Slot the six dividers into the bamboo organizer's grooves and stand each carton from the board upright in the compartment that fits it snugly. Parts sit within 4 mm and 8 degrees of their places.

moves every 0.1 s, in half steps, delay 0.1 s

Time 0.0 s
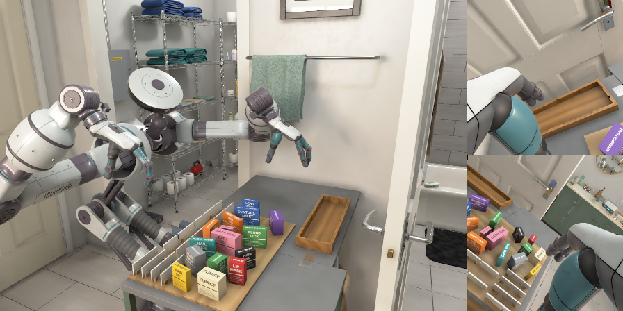C517 R423588484501600500595499469119t521486652i530630654m506630655e316611490 L550604563500600499405500532119t522514652i530370654m506370654e531599676

hold
B500499500
B501496500
B501491500
B502486500
B503481500
B504477500
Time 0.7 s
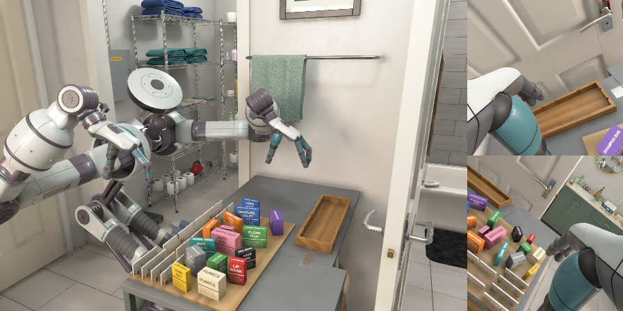C517 R423588481501600500595499469119t521486652i530630654m506630655e315611484 L549604560500600499405500532119t522514652i530370654m506370654e530599671

B504473500
B505470501
B505467501
B505465500
B505463500
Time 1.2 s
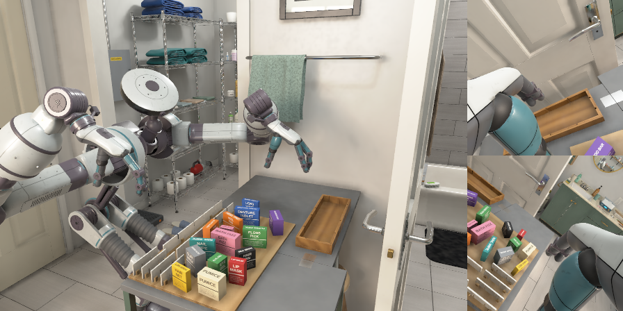C517 R421588466501600500595499469119t521486652i530630654m506630655e312611469 L547604545500600499405500532119t522514652i530370654m506370654e527599656

B506461500
B507460501
B507460500
B506460500
B506460500
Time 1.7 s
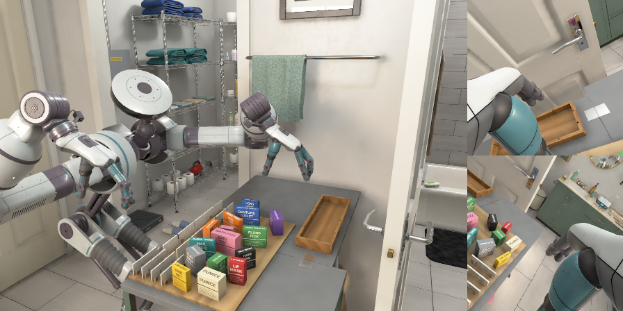C517 R417588443501600500595499469119t521486652i530630654m506630655e309611449 L543604522500600499405500532119t522514652i530370654m506370654e524599636

B506462501
B506464501
B505466500
B504469500
B504473500
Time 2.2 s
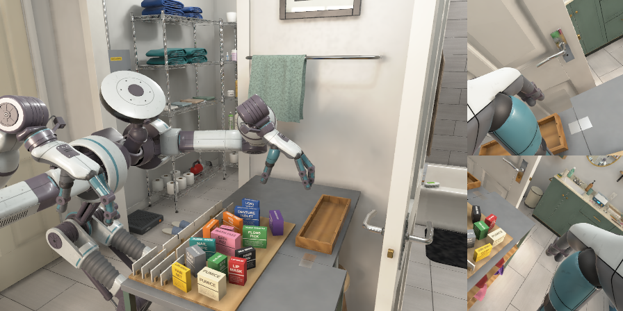C517 R414588425501600500595499469119t521486652i530630654m506630655e306611430 L540604505500600499405500532119t522514652i530370654m506370654e521599618

B504476500
B503480500
B502485501
B502489501
hold
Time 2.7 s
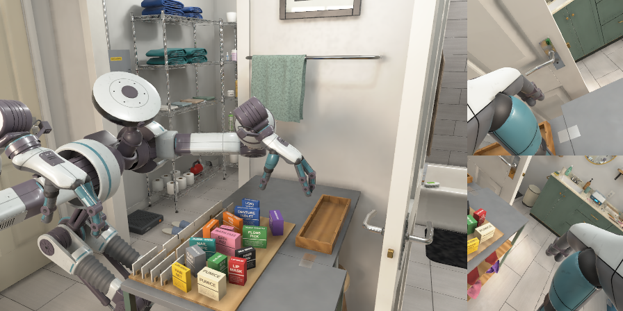C517 R413588416501600500595499469119t521486652i530630654m506630655e305611421 L539604495500600499405500531119t522514652i530370654m506370654e519599609

hold
hold
hold
hold
hold
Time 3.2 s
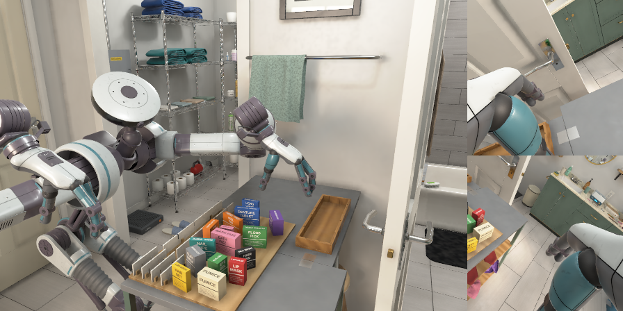C517 R413588416501600500595499469119t521486652i530630654m506630655e305611420 L539604496500600499405500531119t522514652i530370654m506370654e519599608

hold
hold
hold
hold
R500496500 L500496500
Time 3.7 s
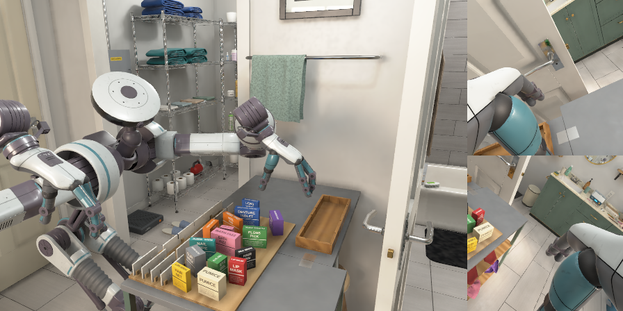C517 R413588416501600500595499469119t521486652i530630654m506630655e305611420 L539604495500600499405500531119t522514652i530370654m506370654e519599608

R498488499e512502493 L498486499e496506491
R498478499e517498490 L498474499e494506484
R500466500e517486490 L498466499e492498483
R499460502500500500500e520478489 L499460502e492488485
R499450502e525472486 L500448500e490478483
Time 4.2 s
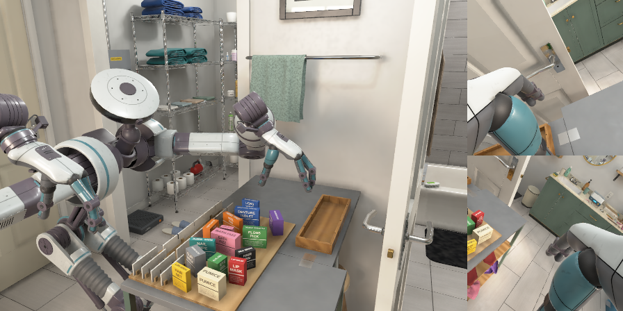C517 R412581416501600500595499469119t521486652i530630654m506630655e309609418 L538597495500600499405500531119t522514652i530370654m506370654e518598605

R499454502e520472489 L500452500501500498500e490478485
R500456500e514466494 L498456499e491474489
R501456498e510462494 L500456500e491468493
R500458500e507464496 L500458500e491470493
R500454500e510464494 L500454500e492468492
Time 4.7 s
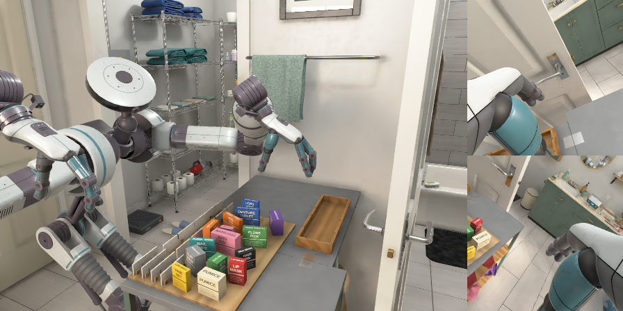C517 R412571416501600500595499469119t521486652i530630654m506630655e313600416 L538586495501600499405501531119t522514652i530370654m506370654e515591602

R500460500e507466498 L500458500e491470493
R500456500e507462496 L500454500e491466493
R500456500e505462497 L500456500e491464495
R500452500e505458497 L498452499e491462495
R499452502e505458497 L500452500e491462495
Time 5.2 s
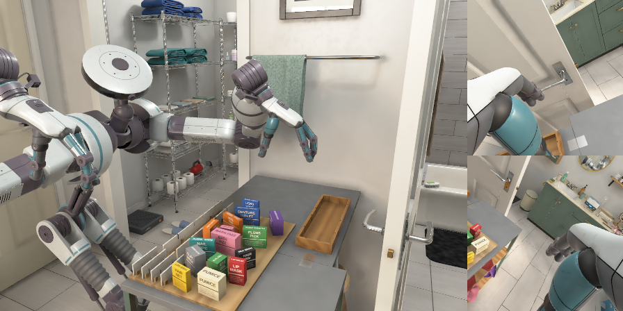C517 R412559416501600500595499469119t521486652i530630654m506630655e315590415 L538574495501600499405501531119t522514652i530370654m506370654e513582600

R499450502e505458497 L500450500e491460493
R500454500e505460497 L500454500e491462495
R500454500e502460499 L498454499e491462495
R500456500499500498500e500462500 L498456499e490464497
R498460499e500464500 L498458499e490464497
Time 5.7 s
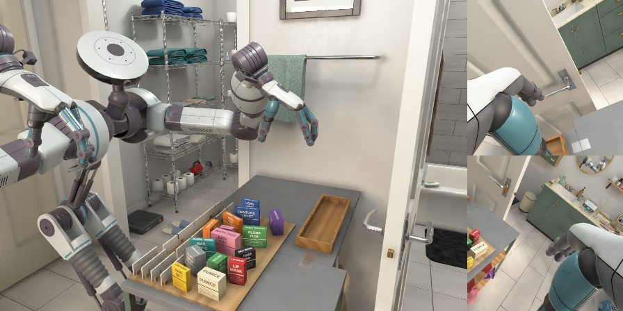C517 R412546416502600499595498469119t521486652i530630654m506630655e316580414 L538560495501600499405501531119t522514652i530370654m506370654e511572599

R498462499e500466500 L500460500e490468497
R500464500e502466499 L500460500499500498500e488468497
R500460500e500462500 L500460500e488466499
R500458500e500460500 L500460500e486462498
R499460502e498458501 L500460500e484462498
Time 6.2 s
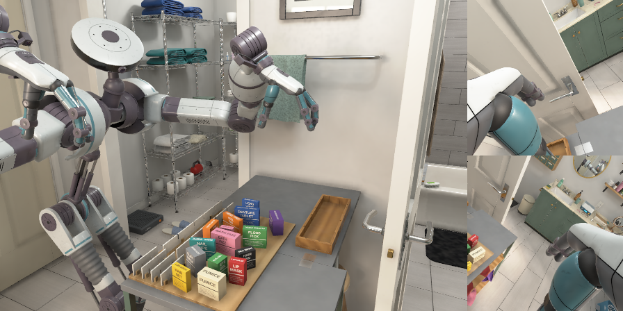C517 R412536416502600499595498469119t521486652i530630654m506630655e316570414 L538550495501600498405502531119t522514652i530370654m506370654e508563598

R499458502e500456500 L500456500e481460495
R500458500e498456501 L500458500e478462496
R501462498500500500500e495458503 L500466500e476464497
R502470499e493462504 L500476500501500502500e473468499
R502482499499500502500e495474503 L502488499e476482495
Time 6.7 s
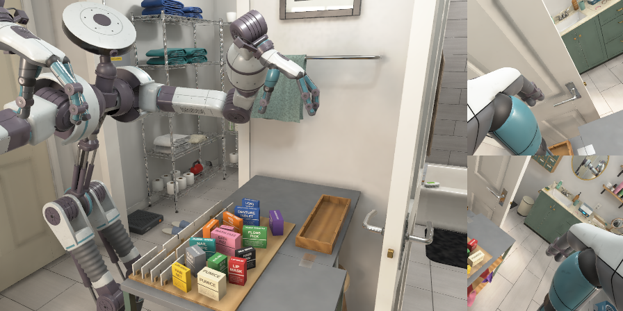C517 R412527416502600499595498469119t521486652i530630654m506630655e315559415 L538541495501600498405502531119t522514652i530370654m506370654e502554597

R504494499501500502500e502488501 L504500499e484502491
R504504499e506502500 L504512499e494516492
L502504499500500500500
hold
hold
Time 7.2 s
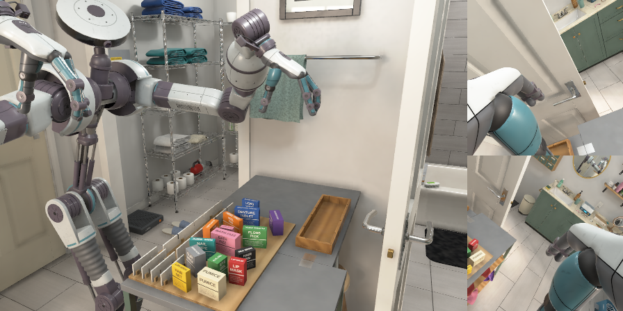C517 R413526416500600500595500469119t521486652i530630654m506630655e315558415 L539542495499600499405500531119t522514652i530370654m506370654e500555596

hold
L498496499
Li501500500
Li502500500m501500500
L500498500i503500500m503500500
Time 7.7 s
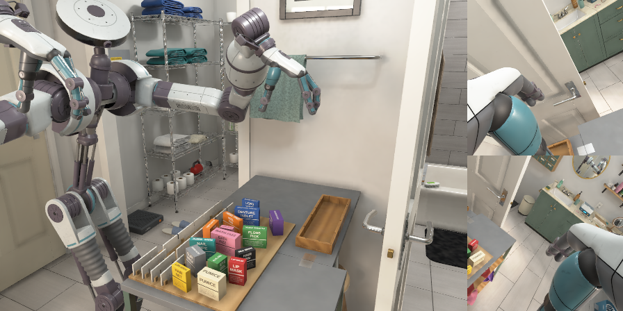C517 R413526416501600500595499469119t521486652i530630654m506630655e315558415 L539541495500600499405500531119t522514652i530371654m506370654e500555596

hold
R498498499
hold
hold
hold
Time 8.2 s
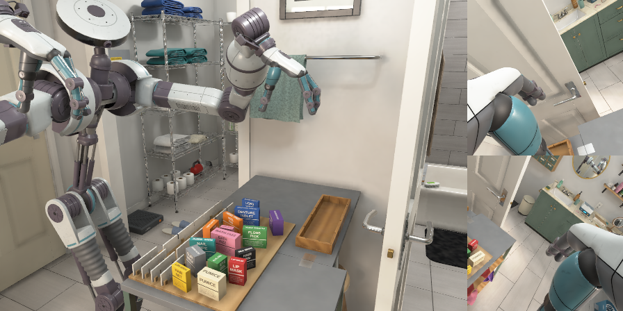C517 R413526416501600500595499469119t521486652i530630654m506630655e315558415 L539541495500600499405500531119t522514652i533371654m509370654e500555596

L492510506t500497501i501506501m500503500e505498518
L482522514t500494501i501509501m500507500e510496538
L466542526500502500500t500491501i500511500m500509500e514500560
L455554533t500490500i500510500m500510500e516502577
L445570541500502500500t500490500i500510500m500510500e516498592
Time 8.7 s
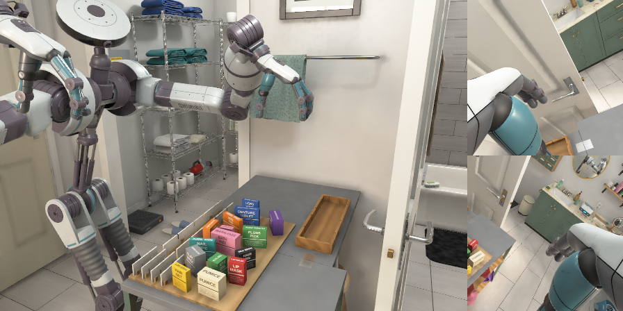C517 R413526416501600500595499469119t521486652i530630654m506630655e315558415 L531551500501600499405501532098t522502653i534386655m509382654e502555607

L440578545500504500500t500490500i500510500m500511500e516486600
L435582546t500490500i500510500m500511500e509494594
L435582546499504502500t500489500i500510500m500511500e502524575
L434580544t500489500i500510500m500510500e496548559
L435584546499504502500t500489500i500511500m500510500e491558554
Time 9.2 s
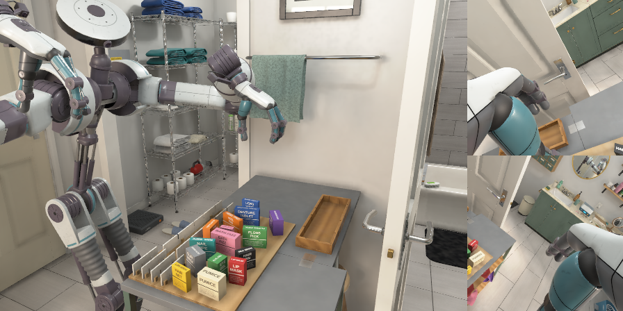C517 R413526416501600500595499469119t521486652i530630654m506630655e315558415 L515572512502600498406502535064t522485653i534402655m509399654e504558627

L436584544499504502500t500490500i500511500m500511500e489556553
L435582546500506500500t500491500i500511500m500511500
L435582546t500491500i500510500m500511500
L435580546500504500500t500491500i500510500m500510500
L436580544500504500500t500490500i500505500m500510500
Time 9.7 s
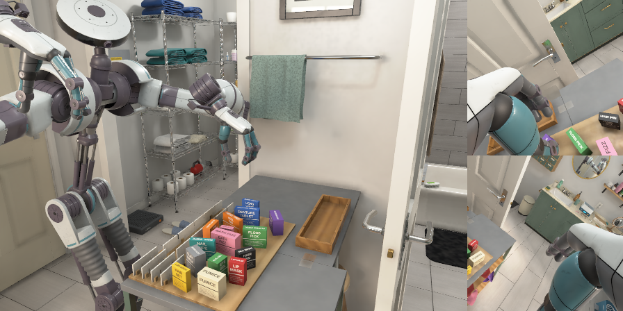C517 R413526416501600500595499469119t521486652i530630654m506630655e315558415 L500591522503600498408504538035t522472653i534418655m509415655e500572641

L436582544500504500500t500490500i500505500m500505500e479546546
L436582544502504501500t500496500m500505500e477544545
L436582544502506501500t500496500e475544545
L434582544500506500500t500499500i500502500m500501500e473546546
L436584544t500494499i500503499m500502499e471548546
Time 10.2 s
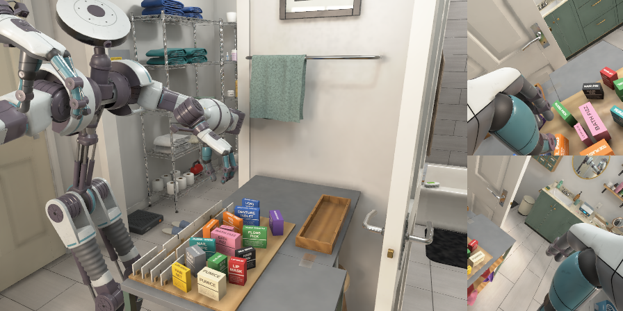C517 R413526416501600500595499469119t521486652i530630654m506630655e315558415 L481614534504600497410505543020t522463653i534424655m509422655e494584653

L436582542500504500500t499499500i500500499m501500500e467546545
L438584543t499499500i500499500e465546544
L441588542500504500500e463546544
L448592537e463546544
L457588529500502500500e465540536
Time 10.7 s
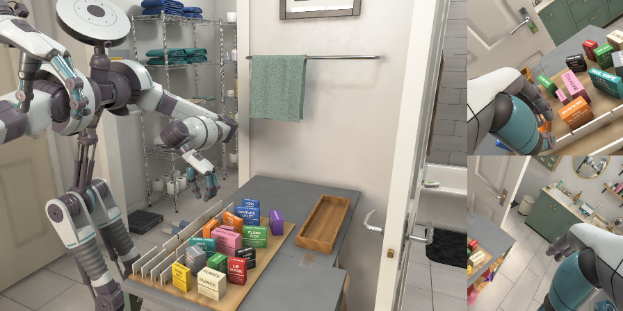C517 R413526416501600500595499469119t521486652i530630654m506630655e315558415 L467636544504600497411505545018t521461653i534423655m509423655e485596664

L469578521500502500500e469532529
L482562512e478524521
L493542504
L500520500
hold
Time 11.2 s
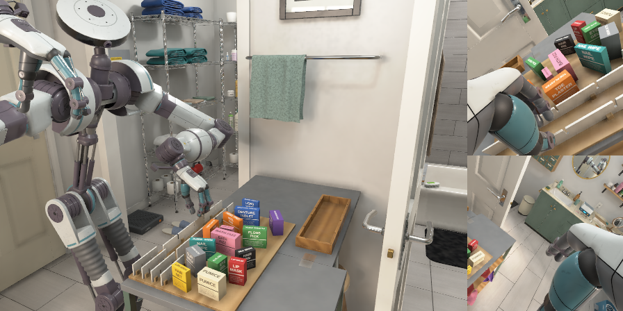C517 R413526416501600500595499469119t521486652i530630654m506630655e315558415 L463648546504600497411505546018t521461653i534423655m510423655e479602668

hold
L499500502
hold
L500500500
L501502498
L503508497
